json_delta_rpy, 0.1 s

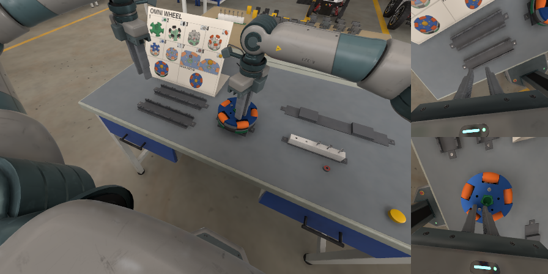R 563 117 92, 0 0 -100, 94 -35 0, 17. L 510 475 184, 0 0 -100, -30 -95 0, 35. Base. Camera 122 37 525, 54 27 -80, 45 -89 0

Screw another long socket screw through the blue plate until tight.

{"right": {"grip": 0.03}}
